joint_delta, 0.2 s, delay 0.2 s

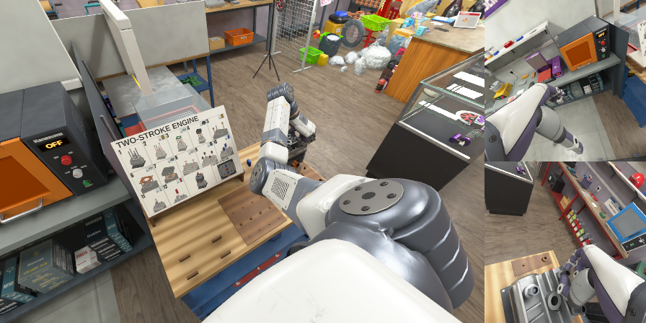R joints 44 18 51 62 -61 -104 89, 406 -664 241, 1 -1 -100, -88 -47 -1, 0, tips 19 37 106, 18 60 109, 6 45 63, -10 42 56, -22 41 51. L joints -13 67 52 117 85 -95 16, 396 467 514, 0 -17 -98, -100 -1 0, 96, tips 15 12 123, 21 -106 124, 4 -106 125, -13 -107 122, -28 -104 102. Torso joints 904. Base. Head -44 47. Camera 108 -54 815, 49 -48 -73, -70 -72 0

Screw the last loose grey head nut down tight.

R531519514444482470578499t503527477i508468471m500500500r500500500l501499501 L500498503502500498500500 B500500500
